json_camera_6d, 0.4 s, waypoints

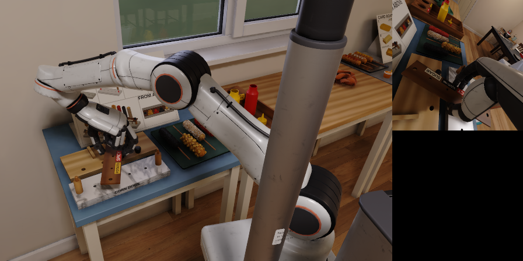R -270 61 1046, -5 82 57, 99 -4 15, 51, tips 22 30 176, 33 102 178, 9 103 178, -14 61 80, -31 59 72. Base. Camera 749, 4 -82 -56
{"arm": {"position": [-0.270, 0.061, 1.046], "rotation": [-0.145, -0.575, 0.805, 0.988, -0.040, 0.149], "gripper": 0.051, "thumb": [0.022, 0.030, 0.176], "index": [0.033, 0.102, 0.178], "middle": [0.009, 0.103, 0.178], "ring": [-0.014, 0.061, 0.080], "little": [-0.031, 0.059, 0.072]}, "base": [0.000, 0.000, 0.000]}

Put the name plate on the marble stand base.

{"arm": {"position": [-0.258, 0.070, 1.021], "rotation": [0.365, -0.507, 0.781, 0.929, 0.245, -0.276], "gripper": 0.036, "thumb": [0.023, 0.045, 0.173], "index": [0.032, 0.094, 0.177], "middle": [0.009, 0.095, 0.176], "ring": [-0.014, 0.061, 0.079], "little": [-0.030, 0.059, 0.072]}, "base": [0.000, 0.000, 0.000]}
